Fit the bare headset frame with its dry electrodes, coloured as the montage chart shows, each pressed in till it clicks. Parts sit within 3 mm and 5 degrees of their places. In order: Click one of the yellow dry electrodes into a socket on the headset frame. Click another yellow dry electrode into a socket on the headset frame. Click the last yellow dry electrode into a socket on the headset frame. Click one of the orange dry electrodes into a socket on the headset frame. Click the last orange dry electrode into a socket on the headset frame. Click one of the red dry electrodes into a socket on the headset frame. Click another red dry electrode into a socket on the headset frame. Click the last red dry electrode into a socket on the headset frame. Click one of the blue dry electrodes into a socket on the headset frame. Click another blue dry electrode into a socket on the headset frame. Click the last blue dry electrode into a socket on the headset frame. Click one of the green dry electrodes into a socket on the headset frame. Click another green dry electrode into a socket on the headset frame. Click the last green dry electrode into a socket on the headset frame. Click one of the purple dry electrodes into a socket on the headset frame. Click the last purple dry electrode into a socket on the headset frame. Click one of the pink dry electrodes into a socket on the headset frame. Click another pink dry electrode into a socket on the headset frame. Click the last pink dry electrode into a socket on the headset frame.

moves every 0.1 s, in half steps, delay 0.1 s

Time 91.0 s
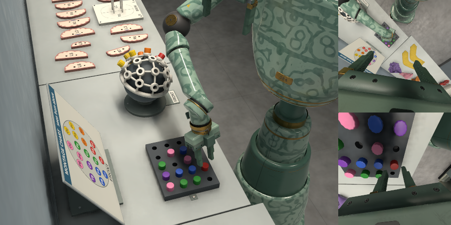C543 R534771482516597479580500561037e509686556 L536636479501600500574499433110e605592461

R503536500
R503536500
R500526500
R499512502
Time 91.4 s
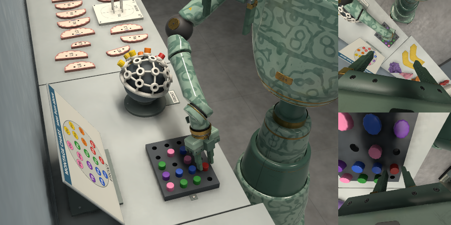C543 R534777482516597479580500561037e511689555 L536636479501600500574499433110e605592461

hold
hold
R500500500502500501475
hold
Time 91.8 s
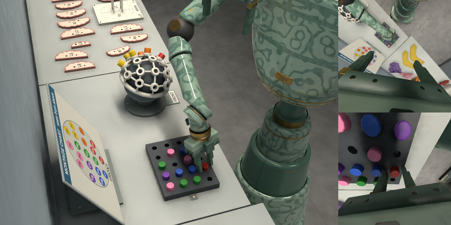C543 R534778482516597479580500561037e512689554 L536636480501600500574499433110e605592461

R501500498500500500500
hold
R502498501
hold
hold
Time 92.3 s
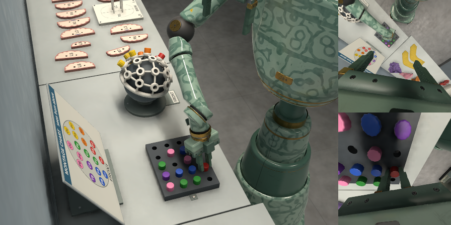C543 R534778482515597480580500561023e512689554 L536636480501600500574499433110e605592461

R500500500
hold
R502496501
R502476501
R499452502
R499428509499498502500
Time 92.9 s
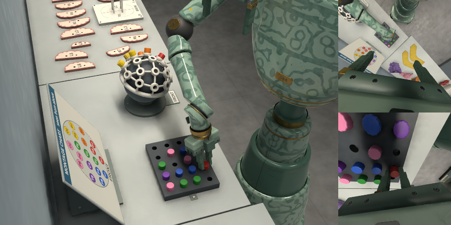C543 R534775482515597479580500561023e511688555 L536636479501600500574499433110e605592461

R500418520497496505500
R496436546495490511500
R495464573491486516500
R494482584488482521500
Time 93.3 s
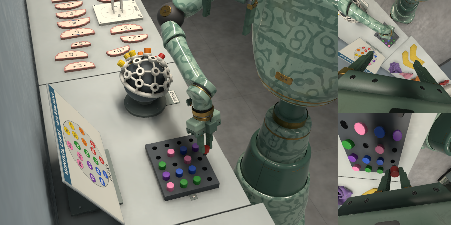C543 R533761489510597477576508564023e504681562 L537636479501600500574499433110e605592461

R495488583488480523500
R494492577489480526500
R495492573489480526500
R494490570489480526500
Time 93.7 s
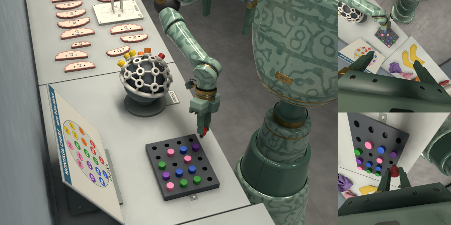C543 R532758506497595468563527573023e501679580 L536636480501600500574499433110e605592461

R496490568491482526500
R496492568491482526500e505486558
R496494568491484526500e507484556
R495492565493484527500
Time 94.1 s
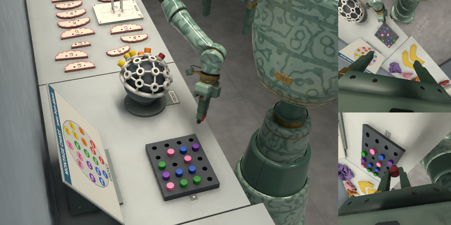C543 R531756521483590460545543578023e501676594 L536636480501600500574499433110e605592461

R495492563493484527500
R496494561495486528500
R495494563496486527500
R495494563496486527500
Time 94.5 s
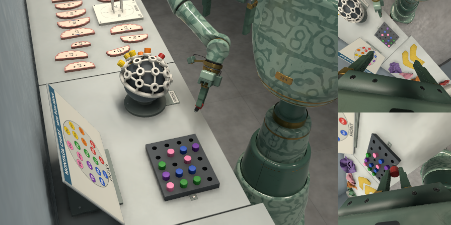C543 R530755535471584454526553580023e504673606 L536636480501600500574499433110e605592461

R495494563495488528500
R494494567495488531500
R493496569497488532500
R492496573498488533500
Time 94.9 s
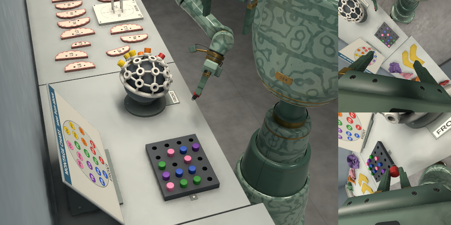C543 R529753549458575448506559580023e507670615 L536636480501600500574499433110e605592461

R493496576497488535500
R494496577499488536500
R496496578500490537500
R491496577500492537500
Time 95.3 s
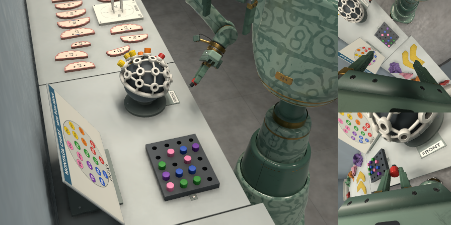C543 R527753566446562443483558579023e511669621 L536636480501600500574499433110e605592461

R490498576499492536500
R485498580499494536500e520518510
R477498584500496537500e520518510
R460502580501496533500
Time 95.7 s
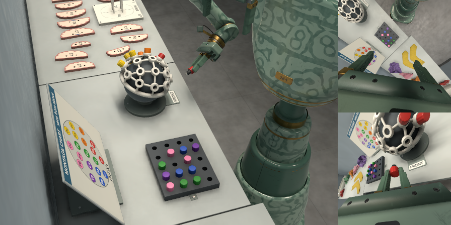C543 R525752583434545439463551577023e515671625 L537636480501600500574499433110e605592461

R447506568500498524500
R445506532502500514500
R452506495501502506500
R466504483
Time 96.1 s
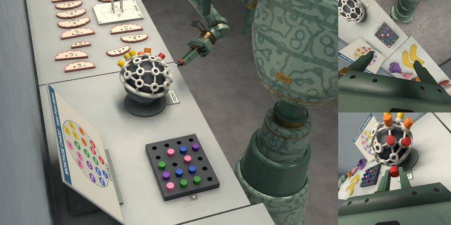C543 R514753594430534438454545577023e517672627 L536636480501600500574499433110e605592461

R483502490
hold
hold
R500500500
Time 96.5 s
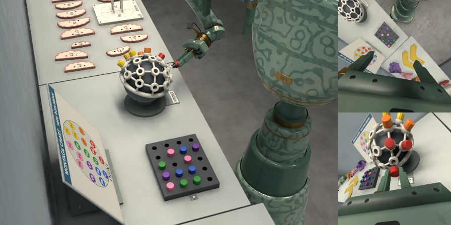C543 R511754592429534438454545577023e516671626 L537636480501600500574499433110e605592461

hold
hold
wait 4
R500498497
hold
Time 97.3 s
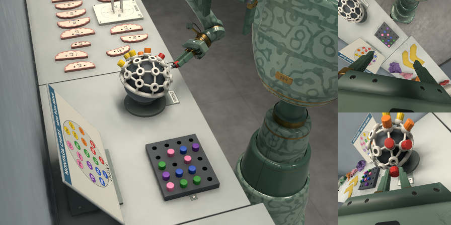C543 R511754592429534438455545577023e516671626 L536636480501600500574499433110e605592461

R500500500
hold
hold
R492500494
R484500488
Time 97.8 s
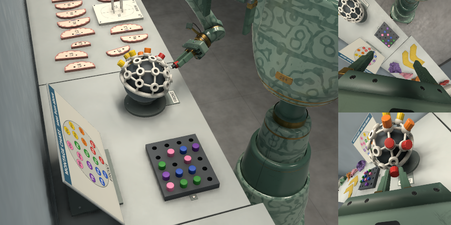C543 R510754592429534438455545577023e516671626 L536636480501600500574499433110e605592461

R479502485
R476502483
R474502481
R476502483
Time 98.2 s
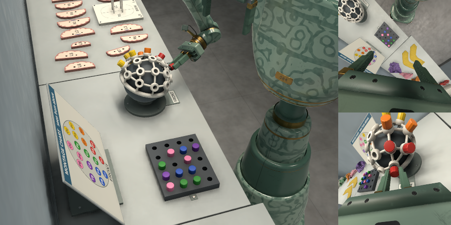C543 R505754588429534438455545577023e515670625 L536636480501600500574499433110e605592461

R477504484
R476502483
R476502483
R479502485
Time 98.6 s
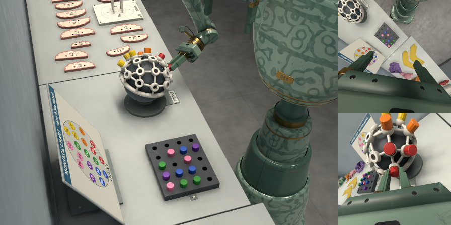C543 R503755587429535438455545577023e514669624 L538636481500600499574499433110e605592461

R487502491
R495500497
R497500498
R496500495500500503500
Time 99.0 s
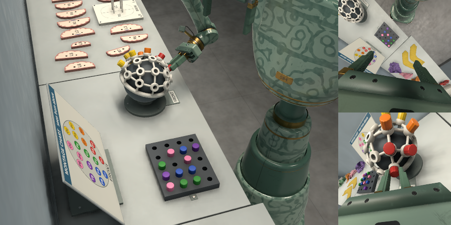C543 R503755587429535438455545577023e514669624 L537636480501600500574499433110e605592461

hold
hold
R498500496499500502510
R501500498499500502513
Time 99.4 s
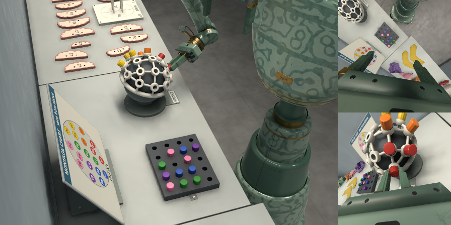C543 R503755587429534438454545577023e514669624 L537636480501600500574499433110e605592461

hold
R505498503
R520496514
R539494521503500500500e506508502
